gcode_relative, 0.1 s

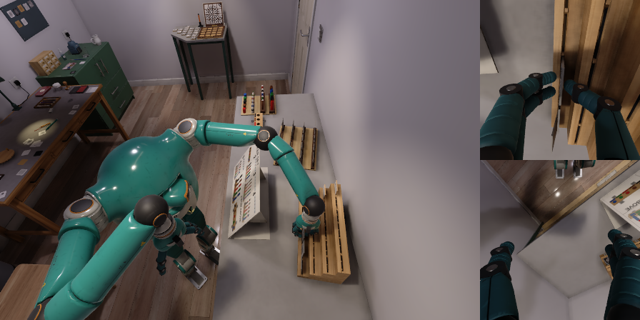R 352 -119 366, 0 0 -100, 0 100 0, 126, tips 0 -75 146, 12 74 147, -12 74 147. L 587 262 79, -3 -1 -100, 88 47 -3, 10, tips 0 14 145, 12 -13 147, -12 -13 146. Base. Camera 686 -172 1041, -45 48 -76, 79 61 -8

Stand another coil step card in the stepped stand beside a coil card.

T2 G91 G1 X-1.5 Y3.0 Z10.5 A0.0 B0.0 C0.0 S13.6
